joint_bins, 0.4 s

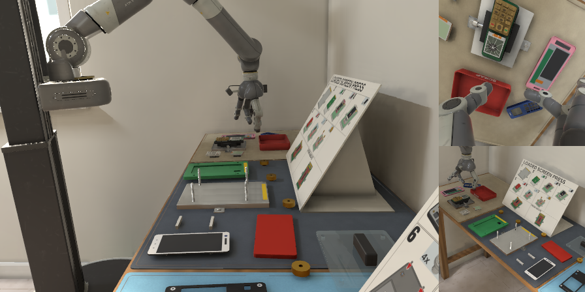R joints 5 51 5 86 -18 50 -96, 685 -19 74, 1 1 -100, 10 99 1, 62, tips 0 -52 176, 30 125 157, 0 33 161, -30 125 157. Torso joints 811. Camera 146 -1203 326, 31 92 -25, 94 -33 -6

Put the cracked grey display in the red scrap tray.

130 109 119 167 146 105 169 69 128 140 114 128 128 128 128 127 128 128 128 128 128
